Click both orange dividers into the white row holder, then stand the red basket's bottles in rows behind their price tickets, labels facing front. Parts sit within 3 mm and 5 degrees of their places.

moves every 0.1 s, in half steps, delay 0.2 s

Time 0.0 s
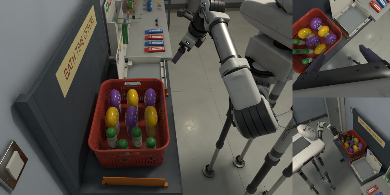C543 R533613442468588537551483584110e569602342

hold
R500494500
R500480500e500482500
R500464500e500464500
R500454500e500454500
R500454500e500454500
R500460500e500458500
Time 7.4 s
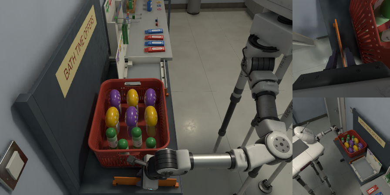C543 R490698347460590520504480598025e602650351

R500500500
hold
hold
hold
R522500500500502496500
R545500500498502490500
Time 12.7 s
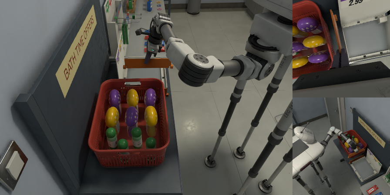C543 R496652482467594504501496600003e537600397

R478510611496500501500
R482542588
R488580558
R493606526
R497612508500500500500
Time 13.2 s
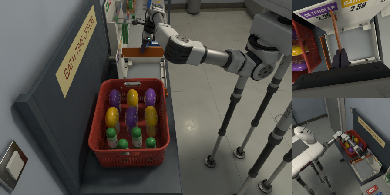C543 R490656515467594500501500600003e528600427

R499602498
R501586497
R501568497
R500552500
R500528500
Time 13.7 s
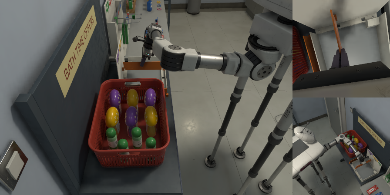C543 R489682519467594500500500600003e525613431

hold
hold
hold
hold
R500514500
R499526503502500499500
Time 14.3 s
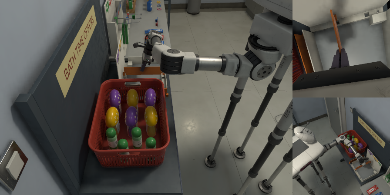C543 R489689519467594500500500600003e524617431

R499530503
R501526502
R503522501
R500518500
R499518498
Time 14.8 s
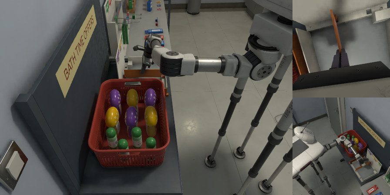C543 R489695519467594501500499600003e524620432

R499516498499500498500
R500510500
hold
hold
R500512500
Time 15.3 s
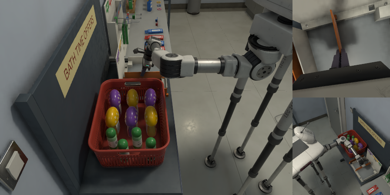C543 R489699519468595501500499600003e524623433

R499520498
R499528498
R499536498
R499538498
hold
hold
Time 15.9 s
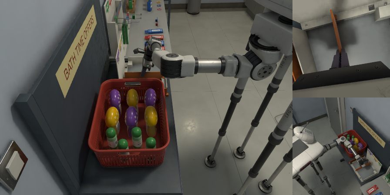C543 R489699519467594501500499600003e524623433

R499526498
R499514498
R499504498
R499494498
R499492498
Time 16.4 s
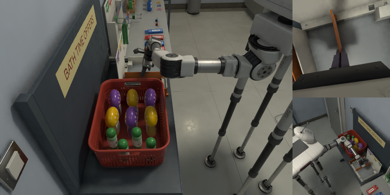C543 R489699519467594501500499600003e524623433

hold
hold
R499492498500500500537
hold
hold
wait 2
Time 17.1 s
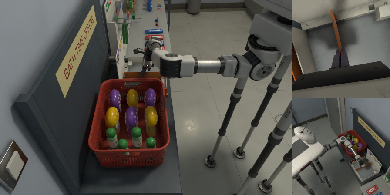C543 R489699519467594501500500600004e524622433

hold
hold
hold
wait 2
R500478500
R503454497
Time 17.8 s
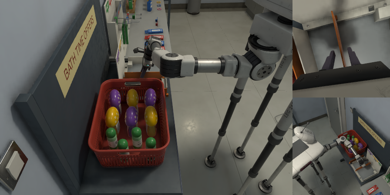C543 R489698519467594501500499600040e524622432

R512432487
R523422472
R540426453
R552440440
R560464428
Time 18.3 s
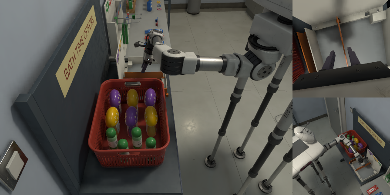C543 R491688517467594501500499600040e525615428

R568484421
R571496417
R569500418498500501500
R564502422
R559502430
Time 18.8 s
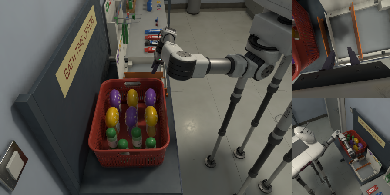C543 R508676497466594501501499600040e531607408

R546502446
R533502464
R516502481
hold
R500500500
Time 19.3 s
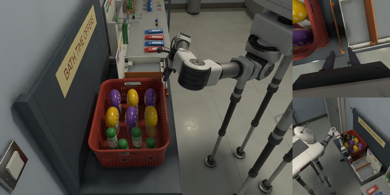C543 R522676481465594501501499600040e539604392

hold
R500504500500500500486
R500522500
R500542500
R500556500
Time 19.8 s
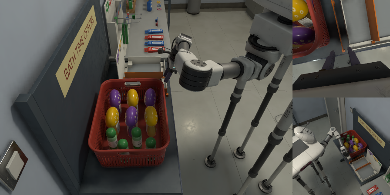C543 R522677480466594501501500600040e539604391

R500560500
R500562500
R500558500
R502548499
R502536499
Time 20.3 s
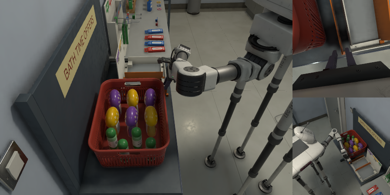C543 R522692480466594500501500600026e536612393

R500520500
R500508500
hold
hold
R500498500500500500474
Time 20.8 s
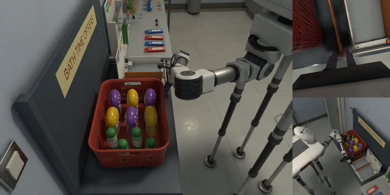C543 R522699480466594500501500600026e535617394

hold
R500500500
hold
hold
hold
hold
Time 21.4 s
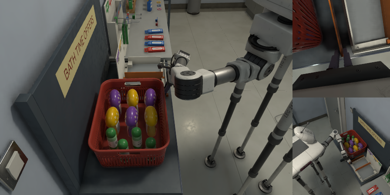C543 R522699480466594500501500600007e535617394

hold
R500476500
R501450502
R501422502
R501408508
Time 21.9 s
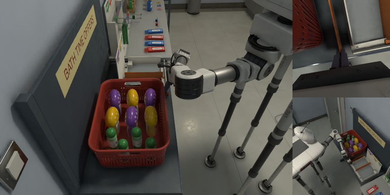C543 R522697480466594501501500600003e535616394

R511416534
R520438565
R528466590
R529488604
R524500608
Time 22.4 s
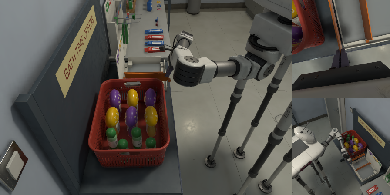C543 R526676490466594500501500600003e535605399

R517502611
R504500612
R491500611
R477500607
R468502606
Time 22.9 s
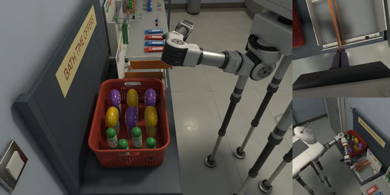C543 R530675519467594500501500600003e526606430

R462504602503500501500
R461510594
R469532570
R481554541
R489556517
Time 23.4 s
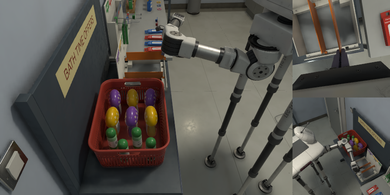C543 R521678546467594500500500600003e527610456

R494546502
R499526498
hold
hold
hold
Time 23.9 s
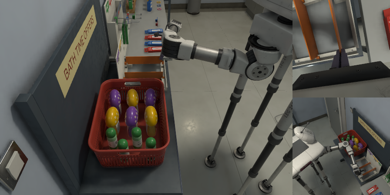C543 R519689549467594500501500600003e528617461

R497512499
R497524499
R497528499
R500524500
R500520500
R500518500
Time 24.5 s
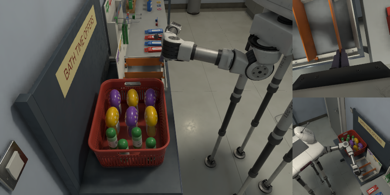C543 R519693549467594500500500600003e528619461

R500518500
R500516500
R500510500
hold
hold
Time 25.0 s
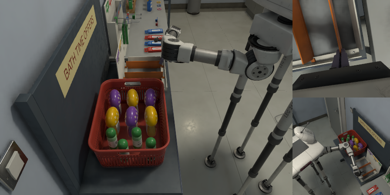C543 R519698549467594501500500600003e527621462

R500500500500500500500
R500502500500500500527
hold
hold
R500500500
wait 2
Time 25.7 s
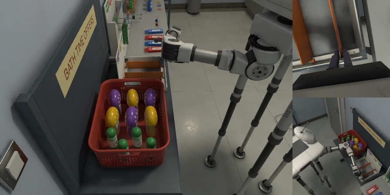C543 R519698549466594500501500600021e528622462

hold
hold
R477500500
R451502501499500498500
R434504500
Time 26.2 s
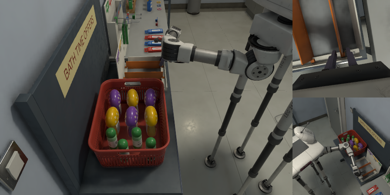C543 R519698549466594500501500600030e528622462

R427504500
R423502501
R425502501500500500500
R438502500
R453502501
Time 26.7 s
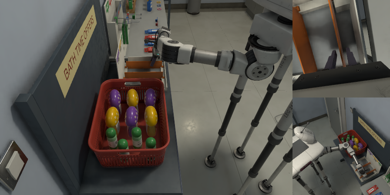C543 R502699549467594500500500600030e527623461

R475500501
R492500501
hold
hold
R500500500500500500470
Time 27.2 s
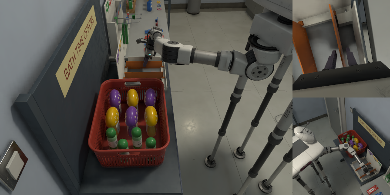C543 R492700549467594500500500600030e528625462

hold
hold
hold
hold
hold
hold
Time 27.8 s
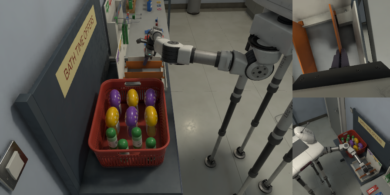C543 R492700549467594500501500600003e528625463

hold
R500508500
R500518500
R499526498
R499534498
R499534498500500500500
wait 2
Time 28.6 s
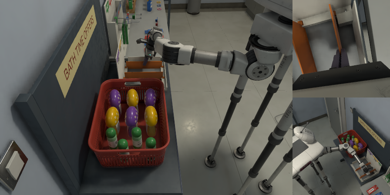C543 R492700549467594500500500600003e528625463

R499524498
R499514498
R499502498
R499494498
R500492500
hold
